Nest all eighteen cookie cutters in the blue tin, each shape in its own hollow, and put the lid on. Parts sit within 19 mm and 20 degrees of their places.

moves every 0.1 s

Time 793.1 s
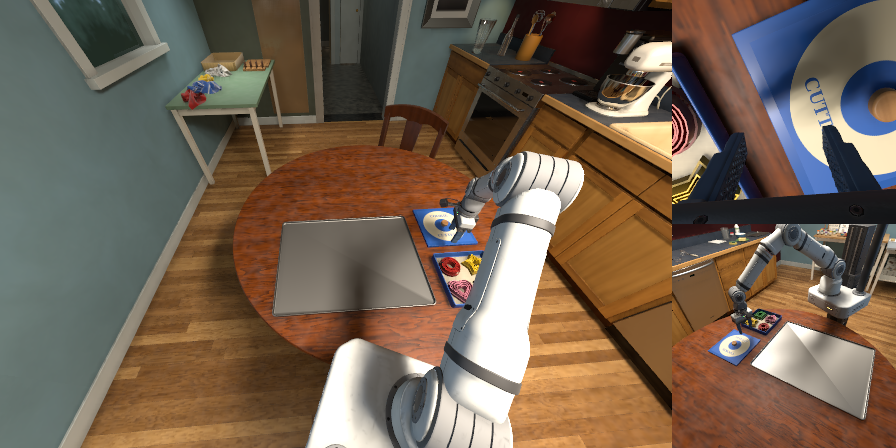C549 R616680395500600500518500598060e584564328

R505505552500485500500
R505505545500485499496
R503503533501487499500
R502502521501490500496
R502501509501494500500
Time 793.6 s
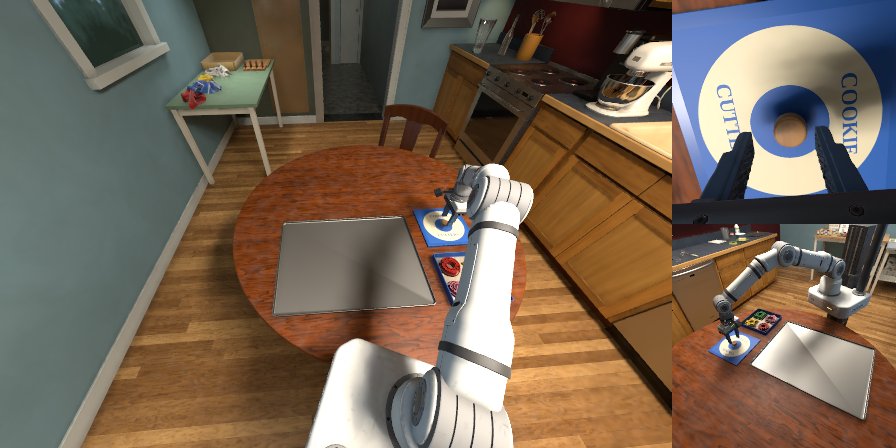C549 R617682415500600500494500600048e584583337

R501500503
hold
hold
hold
R501508500
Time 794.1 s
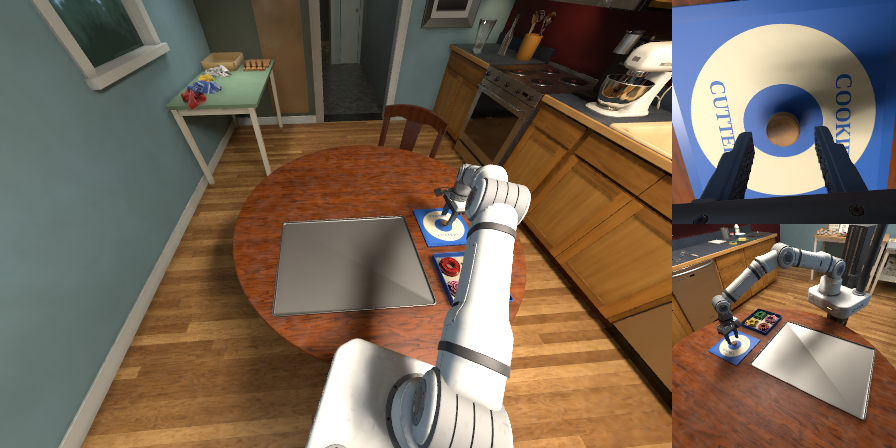C549 R617682416500600500492500600048e584584338

R501516501
R500520501
R500516500
R500509499
hold
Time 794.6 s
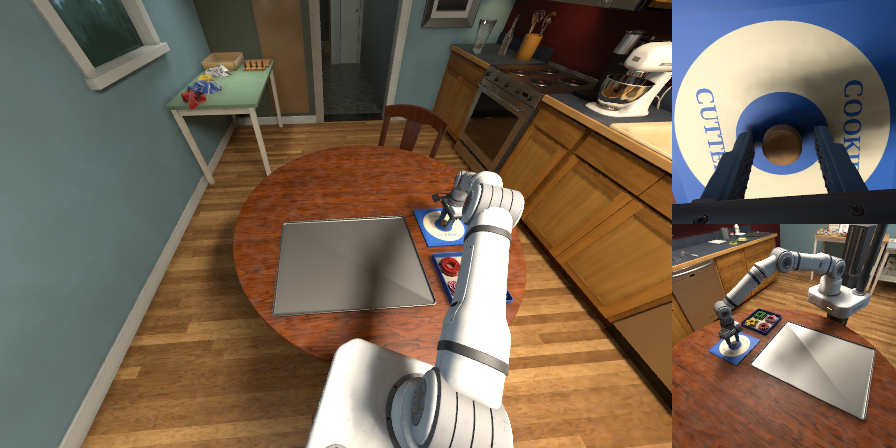C549 R618690416500600500492500600048e585589339

hold
R500500500500500500460
R500500500500500500460
R499500500500500500460
R499500500500500500463
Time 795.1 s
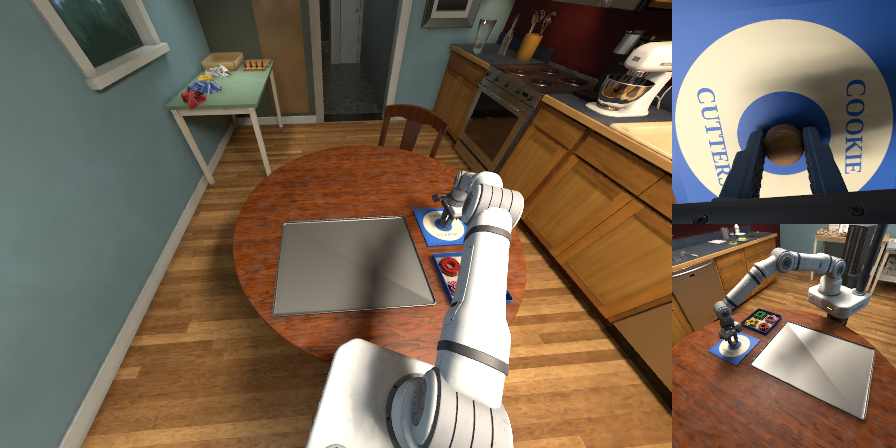C549 R617690416500600500492500600030e585589339

hold
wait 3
R500493500
R500486500
R500473500
R500464498
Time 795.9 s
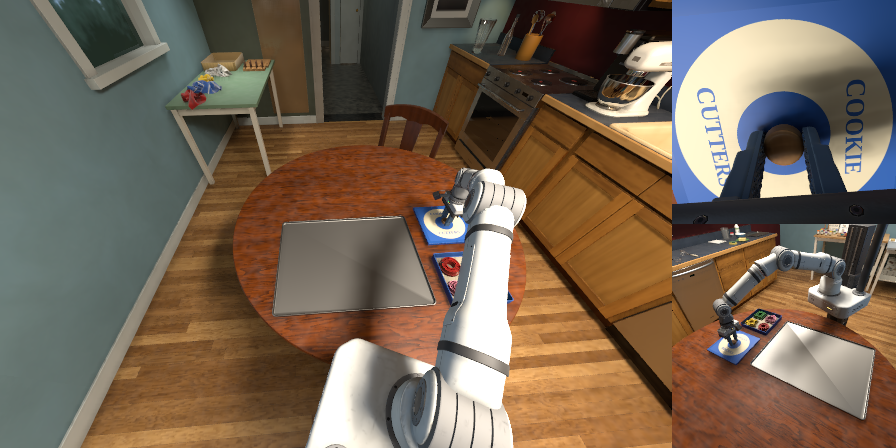C549 R617685416500600500492500600029e584586338

R500465493
R501474486
R501486474
R502494464
R501498454
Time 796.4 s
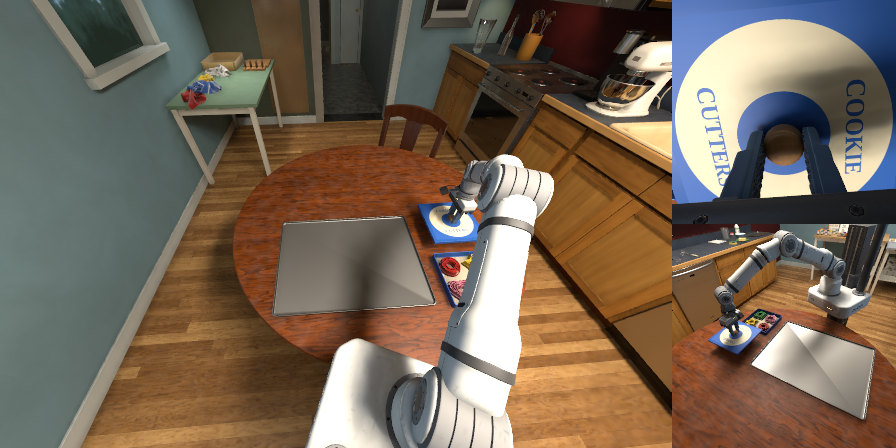C549 R618674407500600500492500600029e584570332

R502499449
R502499447
R502500446
R502501446
R501502446
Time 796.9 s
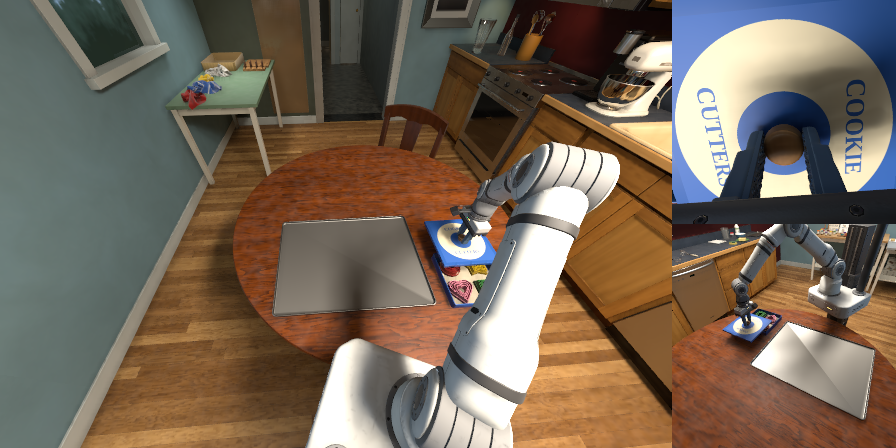C549 R619675381500600501492499600029e585553319

R502504447
R502506448
R502507452
R501506458
R500504470
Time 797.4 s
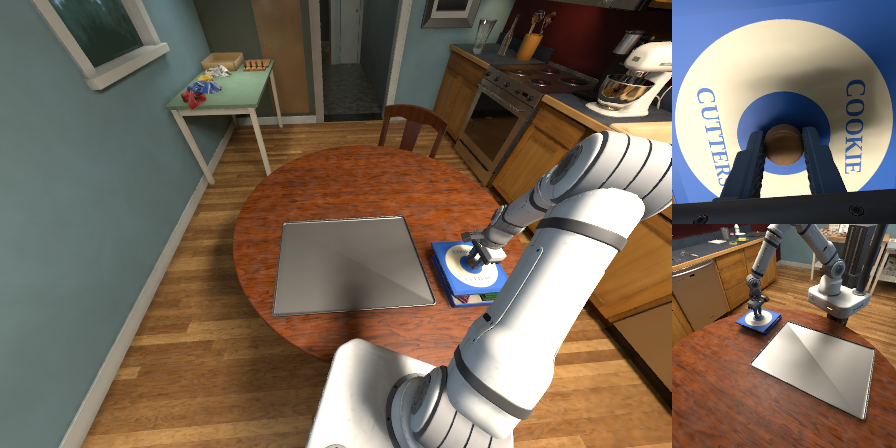C549 R621677356500600501492499600029e587545308

R500502481
R501501492
R500500497
hold
hold
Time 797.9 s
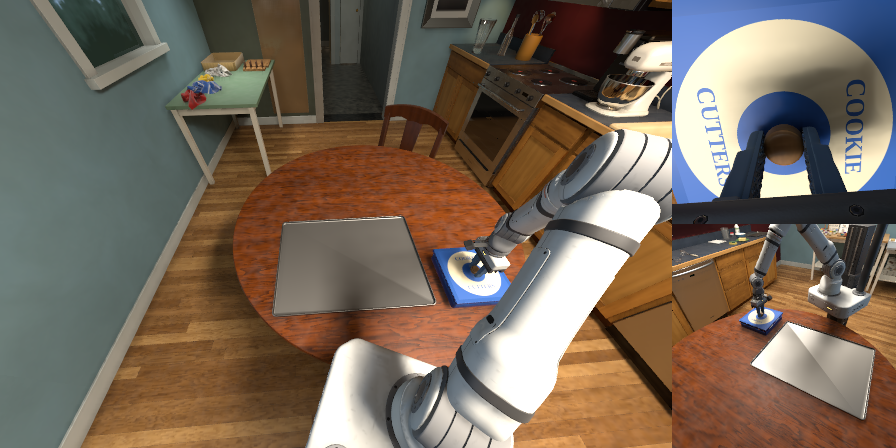C549 R621678351500600500492500600029e588543306

R500503500
R500507500
R500510500
R500510500
R500510500
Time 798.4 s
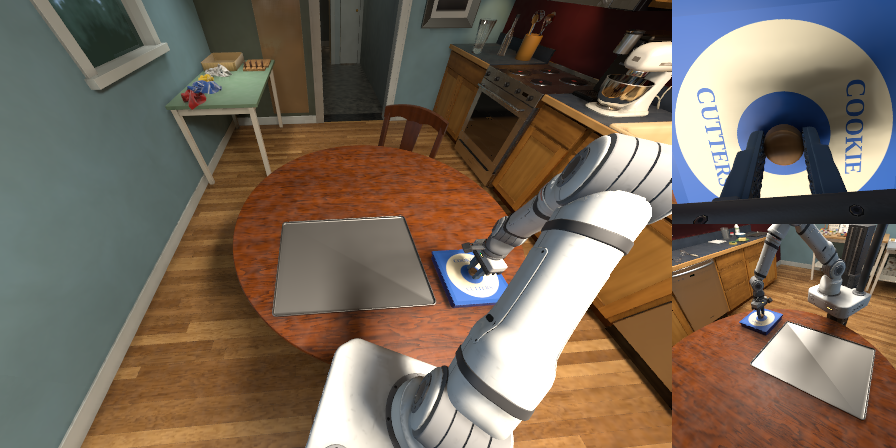C549 R621682351501600500492500600029e589546308

R500510500
R500511500
R500512500
hold
hold
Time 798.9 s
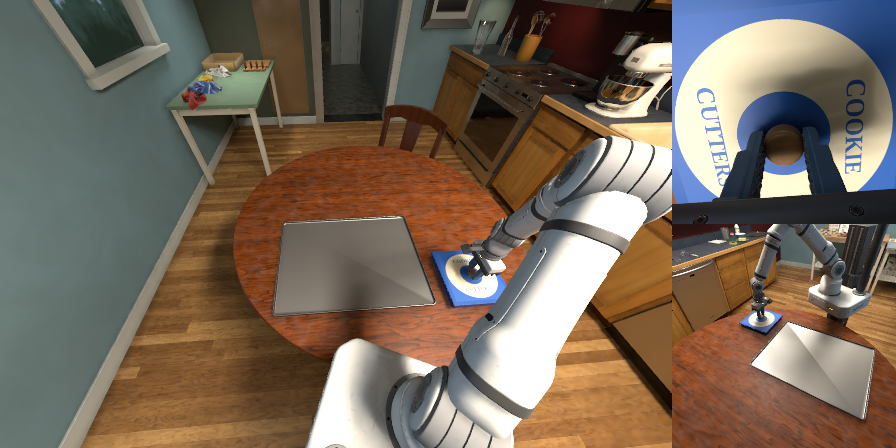C549 R621683351501600500492500600029e590547310

R500504500500500501500
R500501500499500501526
R500500500
hold
hold
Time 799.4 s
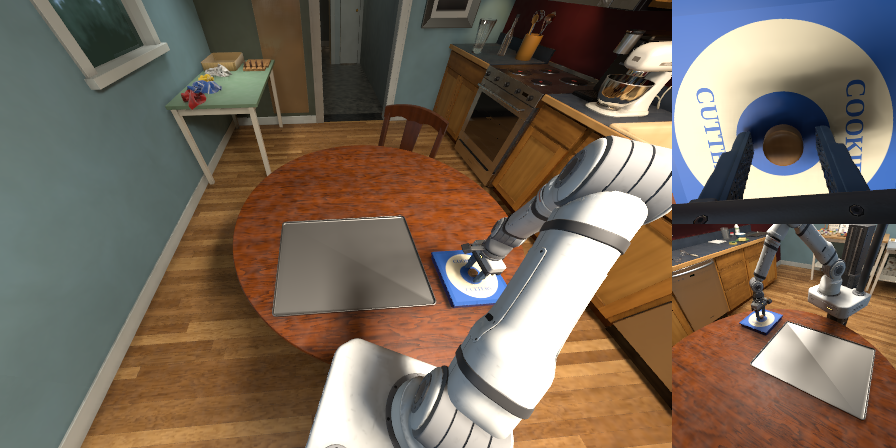C549 R621683351500600500492500600054e590547309

hold
hold
R500498499
R500493499
R499486499500500501540
R498474498500500500540
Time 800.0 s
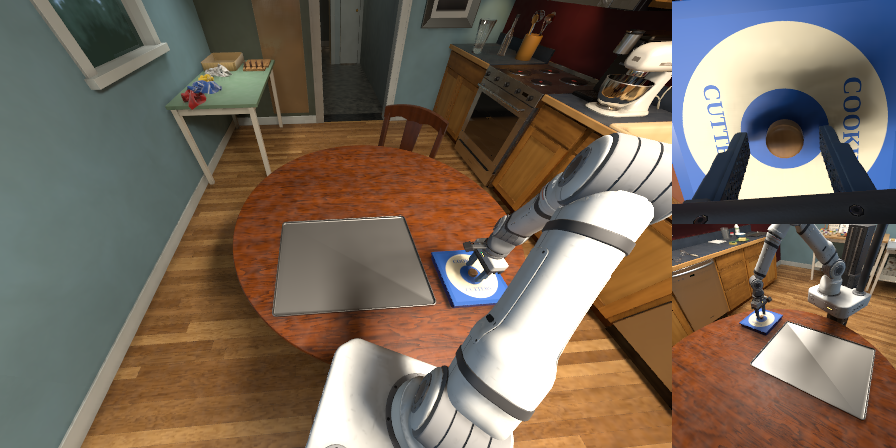C549 R621680351499600500492500600055e589545308

R496464495500500500540
R492456489500500500540
R488454484500500500540
R486456481500500500537
R486460482
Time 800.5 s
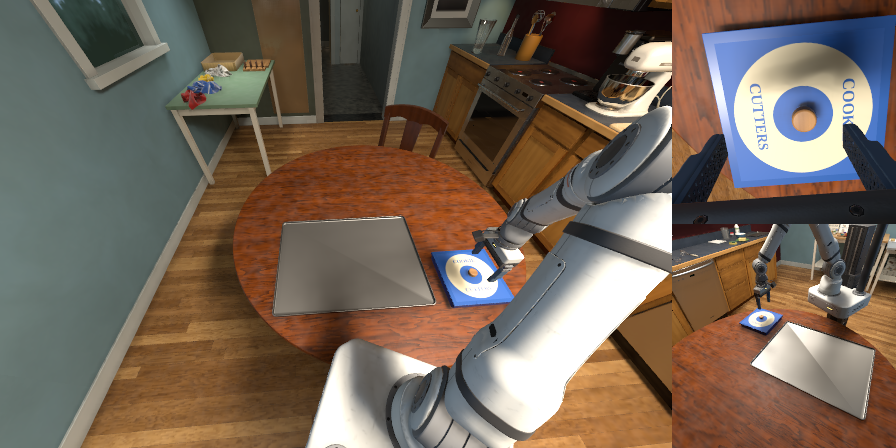C549 R616658344500600500492500600096e580532295

R489470486
R493480491
R497491495
R499497498
hold
R500500501
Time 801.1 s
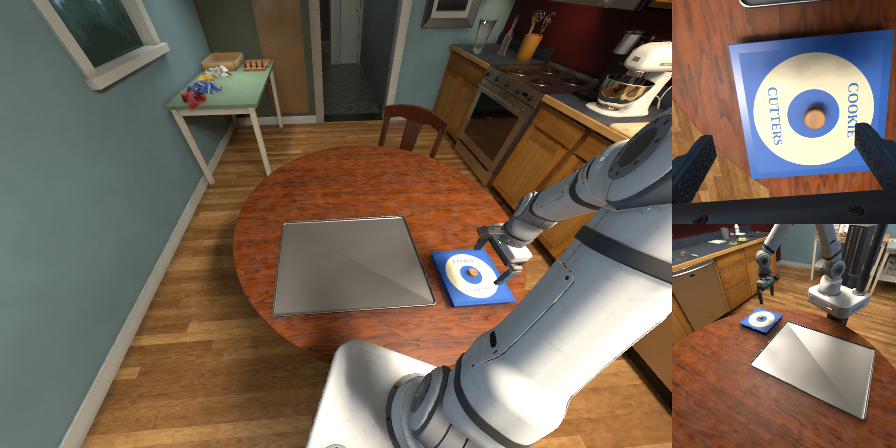C549 R613651341499600500492500600110e574526287

hold
hold
hold
hold
hold
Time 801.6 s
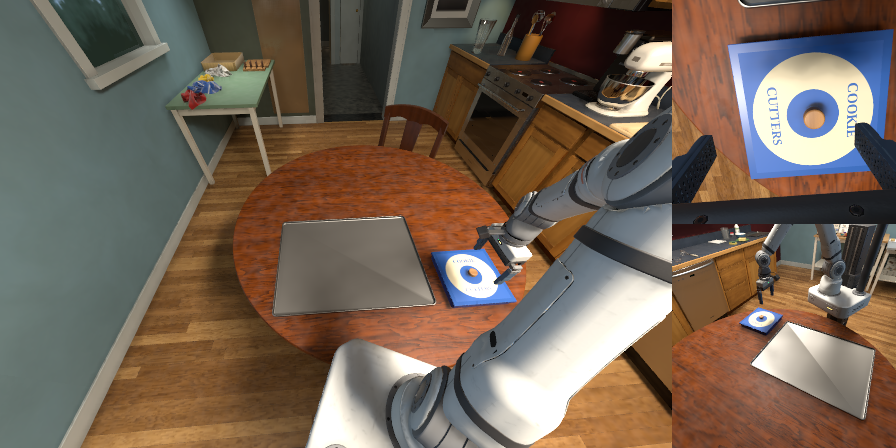C549 R613651341499600500492500600110e574526287

hold
hold
hold
hold
hold
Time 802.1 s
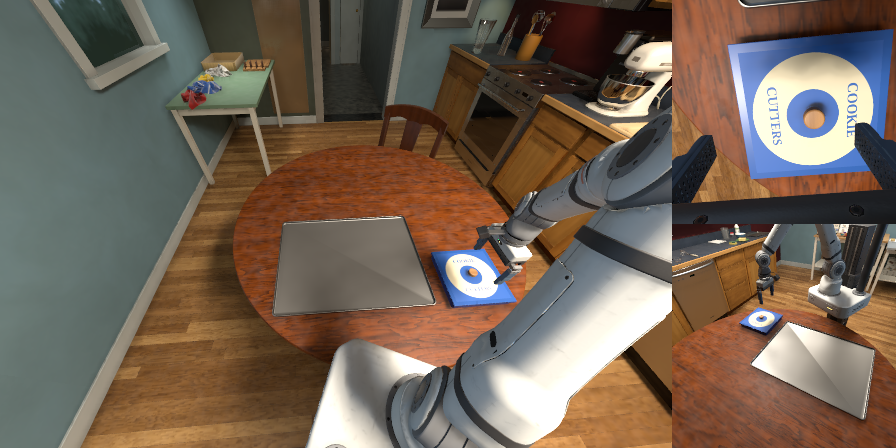C549 R613651341499600500492500600110e574526287

done
